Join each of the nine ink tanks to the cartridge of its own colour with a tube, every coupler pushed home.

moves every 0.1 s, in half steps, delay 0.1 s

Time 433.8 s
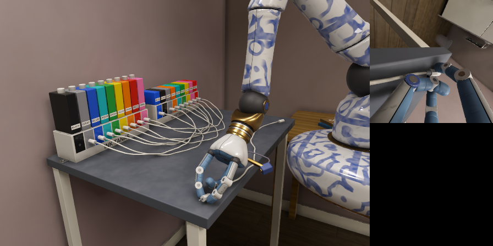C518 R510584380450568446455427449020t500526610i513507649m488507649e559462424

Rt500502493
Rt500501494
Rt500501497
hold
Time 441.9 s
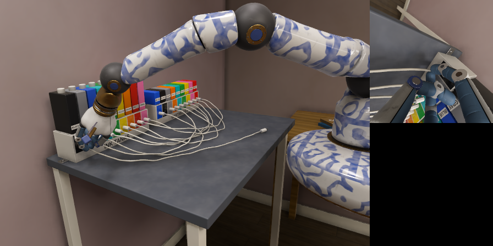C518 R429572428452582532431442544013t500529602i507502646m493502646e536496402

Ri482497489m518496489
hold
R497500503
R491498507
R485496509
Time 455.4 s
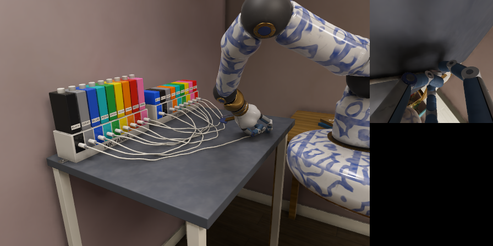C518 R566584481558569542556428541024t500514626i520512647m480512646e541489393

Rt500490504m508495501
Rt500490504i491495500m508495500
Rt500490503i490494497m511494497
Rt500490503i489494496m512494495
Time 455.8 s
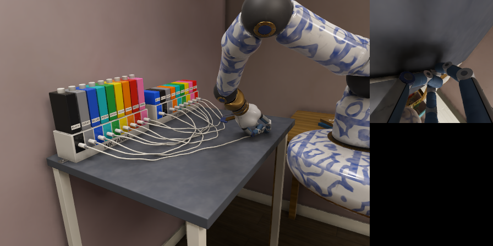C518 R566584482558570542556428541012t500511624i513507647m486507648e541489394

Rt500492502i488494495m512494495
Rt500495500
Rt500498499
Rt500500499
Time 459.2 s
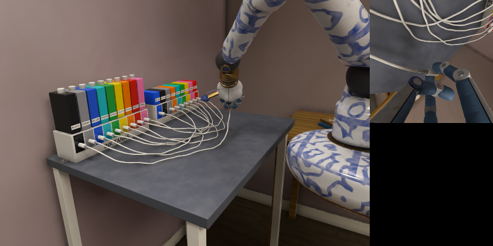C518 R536562494509575566510433574021t500530610i512504648m487504648e558466394

R445494523497462501500
R447494524497462501500
R447496524496460500500
R446498525494460500500
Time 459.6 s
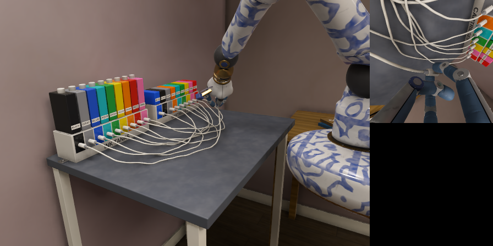C518 R526561498493576565491435575021t500530610i512504648m487504648e559463401

R446500525496460500500
R444500525496460500500
R445500523496462500500
R447502524496462498500
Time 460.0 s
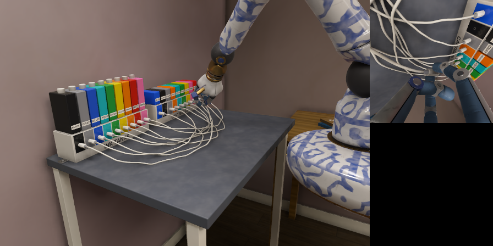C518 R512561504474578557467438571021t500530610i512504648m487504648e564458420

R446504525496460498500
R446506525494460498500
R446508525494460498500
R444512525496460500500
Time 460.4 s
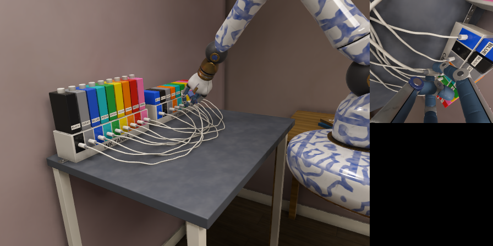C518 R500562509461580546446440559021t500530610i512504648m487504648e569458440

R444520527496460498500
R443526528496464498500
R450536527496474500500
R460540523497486501500
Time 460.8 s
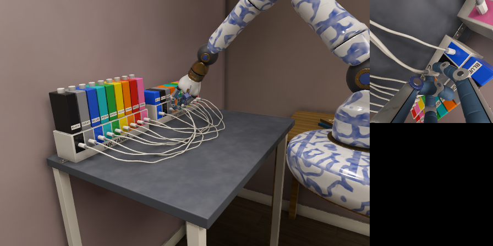C518 R488567515453582534432442546021t500530610i512504648m487504648e572467460

R476528512
R491512501
hold
R503502499
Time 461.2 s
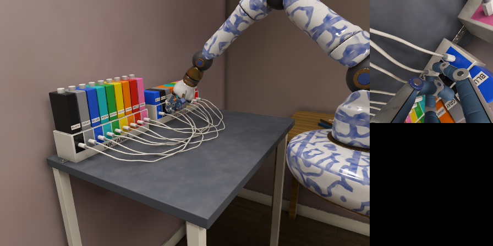C518 R485571516452582532431442544021t500530610i512504648m487504648e571471463

hold
hold
hold
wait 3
R495504502498498495500
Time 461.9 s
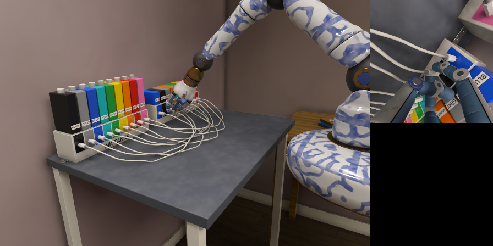C518 R485571516452582532432442544021t500530610i512504648m487504648e571471463

R490504504495496491500
R489502506
R490500509
R489500506498500499500
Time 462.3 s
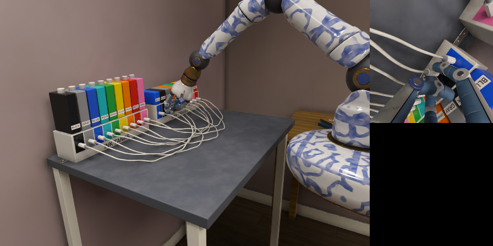C518 R483572517455584529429446544021t500530610i512504648m487504648e570474465

R491500507
R494498504
hold
hold
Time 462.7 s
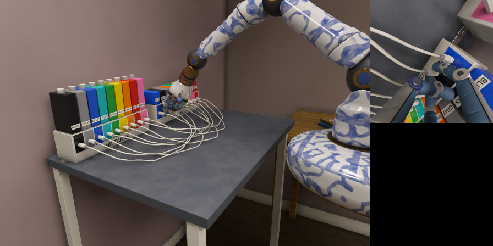C518 R481572518455585529428447545021t500530610i512504648m487503648e570476467

hold
R497500503
R493500506
R491498507
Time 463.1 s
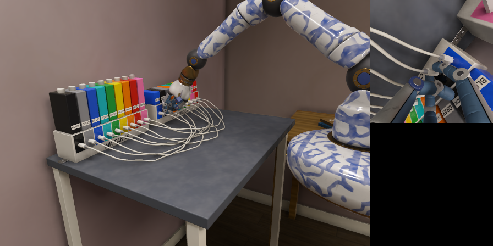C518 R481572518455585529428447545021t500530610i512503648m487503648e570476467

R491498505
R494500504
hold
hold
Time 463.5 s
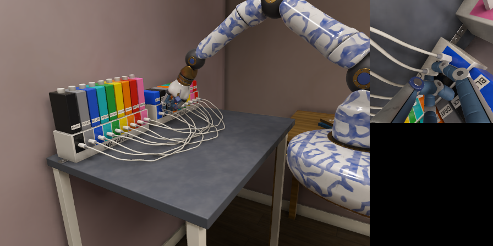C518 R480572519455585529428447545020t500530610i512502647m488502647e569477467

Rt500498498i508505500m492505500
Ri507504499m493504499
Rt500499497i507504499m493504499
Rt500500495i507505500m493505500
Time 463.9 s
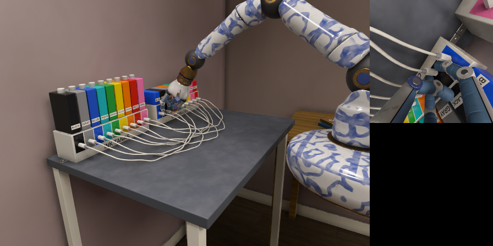C518 R480572519455585529428447545028t500528607i518506646m482505646e569477467

Rt500500495i505506501m497504501
Ri505507502
Ri505506503m500503502
R498500499m500503502
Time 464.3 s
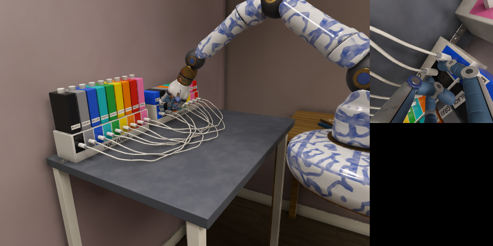C518 R480572519455585529428447545033t500528602i520510647m480509647e569477467

Ri504505503m500503502
Ri503503503
Ri503502503m500502500
Ri502501502m500502499
Ri502500500m499502498
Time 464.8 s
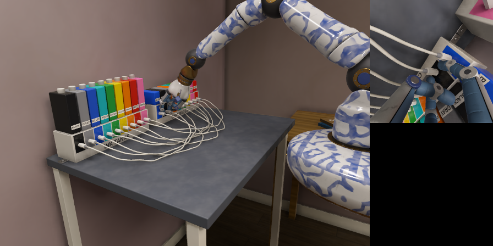C518 R480572519455584529428446545032t500528602i520510648m480509648e569477467

R501502498502500501500
R521502487503502503500
R539504475506502507500i501499498m500499501
R533502479504502506500i501498497
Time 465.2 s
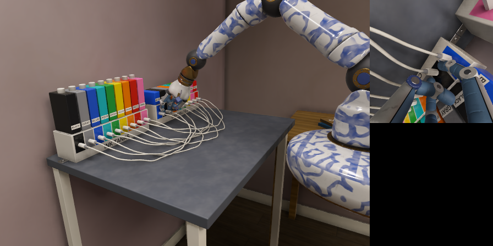C518 R483572517453583530430444545033t500528602i520511648m479511646e570472464

Ri500498497
Ri500501500m501500500
Ri500502501m501501499
Rm500502499
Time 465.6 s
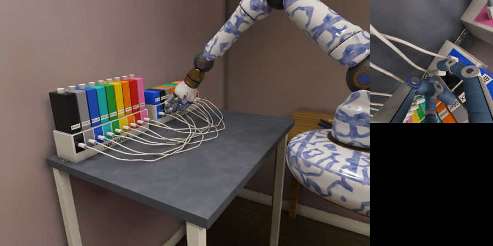C518 R485572516452582532431442544032t500528602i520509646m480510647e571471463

Ri499502501
hold
R497498501
hold
R500500500
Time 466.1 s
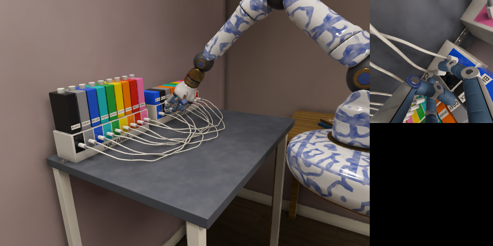C518 R485572516452582532431442544033t500528602i520512647m480511646e571471463

hold
hold
Ri492495500m508496501
hold
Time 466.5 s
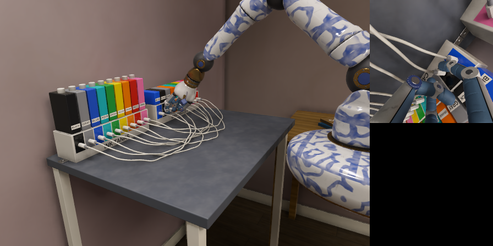C518 R485572516452582532431442544031t500528602i518511647m481511647e571471463

Ri491494499m509495500
Ri489494497m511494497
Rm509495497
Ri490495496m509495496
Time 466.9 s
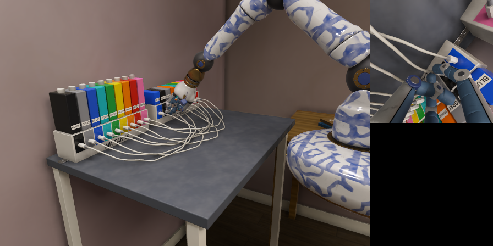C518 R485572516452582532431442544017t500528602i509505647m490505647e571471463

Ri487493493m514494493
Ri485493491m515494492
Ri484494490m517495490
Rt500500498i483496490m518497490
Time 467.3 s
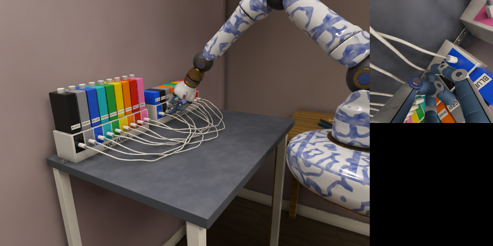C518 R485572516452582532431442544014t500528602i508502646m491503646e571471463

Ri482497490m519498490
hold
R500500500
R489496506
R479494513
R471492518t500500501i495502498m506502497
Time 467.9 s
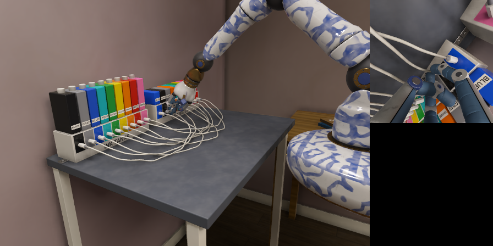C518 R484572516452582532431443544013t500528600i508499645m491499645e570473464

R467492521t500500502i491507498m510507497
R467494521m511509498
R467496521i491510500m511509499
R470498520t500500498i492511502m510509501
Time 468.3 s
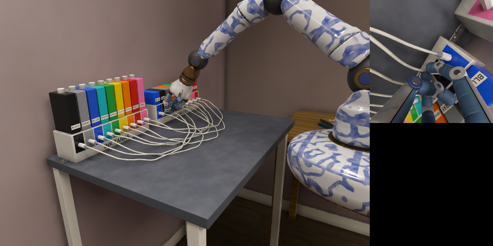C518 R481571518453583531430444545018t500528602i508492642m491492642e569475465

R473502517i495512504m507511503
R477506514
R481508509
R496508500
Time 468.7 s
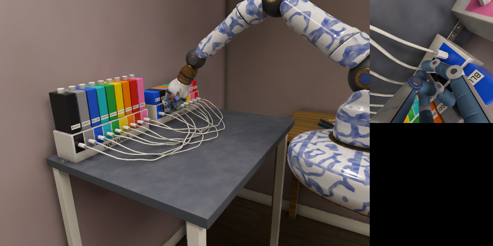C518 R480570520453583531430444545026t500528600i509485640m492485640e568476466

R513508490
R527510483
R530510480t500500502i495512500m505512500
R521508485i492511497m508511497
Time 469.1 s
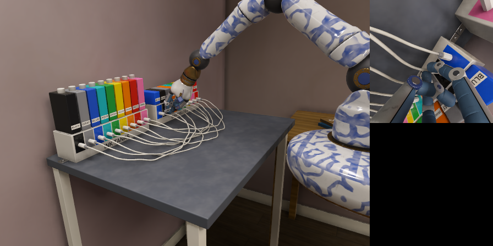C518 R483571517452582532431442544014t500528600i509501647m491500647e570472463

Ri490509495m510509495
R503500497t500500498i487504493m514504493
Ri484496491m517496491
Ri486491491
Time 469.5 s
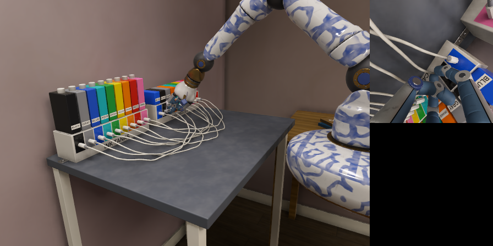C518 R486572515452582532431443544021t500528601i508511646m492511647e571471463

Ri499502497m502506497
Rt500500501i505507499m497511499
Ri505508499m497512498
Ri506507499m495508498
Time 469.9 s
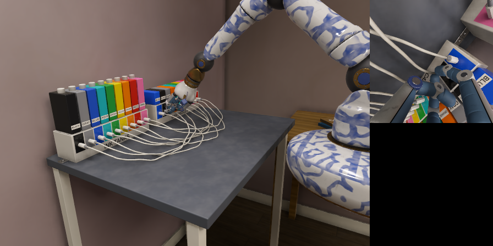C518 R486572515452582532431443544025t500528600i510514645m492515645e571471463

Rt500500502i506503501m490505501
Ri505498502m489498503
Ri504495502m493493503
Ri503495501m498493501
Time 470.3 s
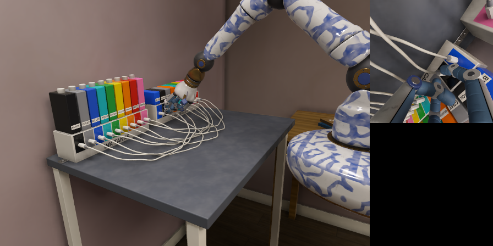C518 R486572515452582532431442544036t500528602i517516646m481519646e571471463

Rm500494500
Ri501498500
hold
hold
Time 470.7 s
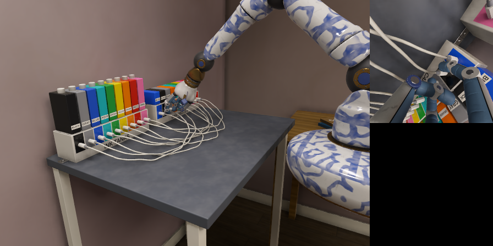C518 R486572515452582532431442544033t500528603i519512646m480512646e571471463

hold
R515480491
R533458479
R550442467
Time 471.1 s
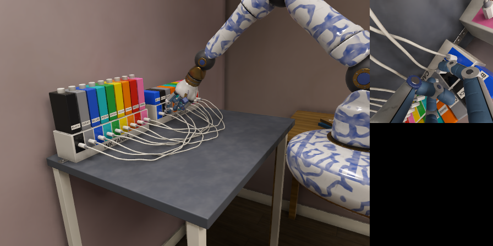C518 R489568513452582532431442544033t500528602i520512646m480512646e574467460

R562438461
R568438455
R571440454
R572444452
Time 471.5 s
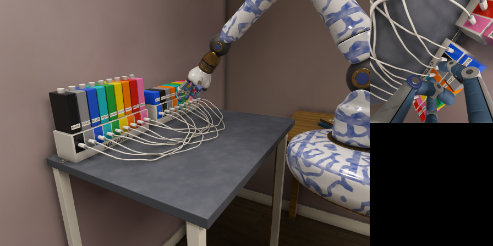C518 R503554504452581532432442544033t500528603i520512646m480512646e588454450

R574446452
R574446452
R574446452
R568452456
